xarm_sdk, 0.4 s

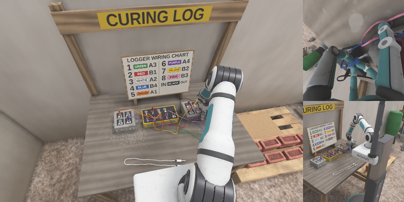R 580 -395 80, 5 -51 -86, 100 9 1, 11, tips 0 -13 133, 93 -31 144, 8 11 133, -7 12 133, -90 -29 145. Base. Camera 20 171 976, 63 -11 -76, -18 -98 0
arm.set_servo_cartesian([579.7, -395.4, 80.4, 179.6, 30.8, 95.0])
arm.set_gripper_position(61)
arm.move_thumb(0.0, -13.3, 132.7)
arm.move_index(93.0, -31.0, 143.7)
arm.move_middle(8.0, 11.5, 132.6)
arm.move_ring(-7.4, 11.6, 132.7)
arm.move_little(-89.7, -29.4, 145.0)
base.move(0.0, 0.0, 0.0)

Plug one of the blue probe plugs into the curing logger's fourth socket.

arm.set_servo_cartesian([577.4, -378.4, 92.9, 179.7, 19.3, 95.0])
arm.set_gripper_position(0)
arm.move_thumb(0.0, -6.4, 128.5)
arm.move_index(93.0, -30.6, 143.8)
arm.move_middle(4.6, 5.2, 128.0)
arm.move_ring(-4.2, 5.5, 128.7)
arm.move_little(-90.4, -29.7, 144.6)
base.move(0.1, 0.0, 0.0)
